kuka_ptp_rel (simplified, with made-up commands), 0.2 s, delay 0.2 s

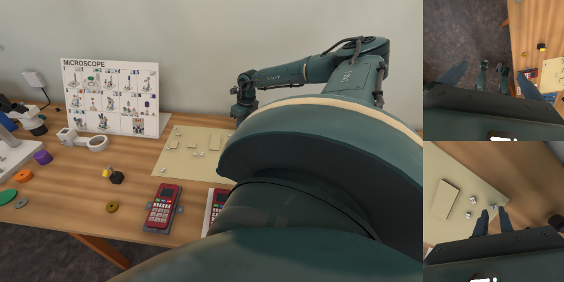R joints 49 101 -76 88 -81 64 2, 282 -620 823, 0 1 -100, -28 -96 -1, 23. L joints 121 24 -98 83 -63 98 -122, 471 96 1120, 0 0 -100, 0 -100 0, 110. Torso joints 355. Base. Head -57 43. Camera 75 -70 1288, 40 -61 -68, -84 -55 0

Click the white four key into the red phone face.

R: PTP_REL {A1 -0.05, A2 -0.04, A3 -0.09, A4 -0.12, A5 0.06, A6 -0.10, A7 -0.11}
L: PTP_REL {A1 -0.01, A2 -0.06, A3 -0.01, A4 -0.07, A5 0.00, A6 0.01, A7 -0.01}
